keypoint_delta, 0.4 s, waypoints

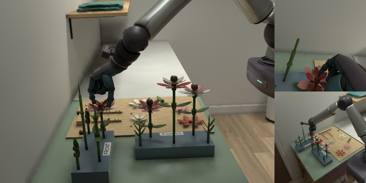R -131 359 927, -8 99 -14, -84 1 55, 29, tips 15 17 125, 15 78 125, 6 43 74, -10 40 64, -21 39 58. Base. Camera 532, -1 33 94, 100 4 0

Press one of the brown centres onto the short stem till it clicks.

R500491502504501497497501502t500498500i500501500m500500500r500500502l500500501
